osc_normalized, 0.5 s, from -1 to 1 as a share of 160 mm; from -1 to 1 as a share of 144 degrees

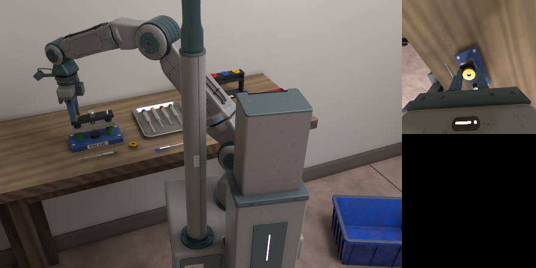R 384 490 118, 0 -1 -100, 99 -11 0, 29. Base. Camera -820 242 808, 82 -12 -56, -15 -99 -1

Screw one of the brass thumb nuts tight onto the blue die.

[0.000, 0.000, 0.000, 0.001, 0.001, -0.003, 0.20, 0.000, 0.000, 0.000]
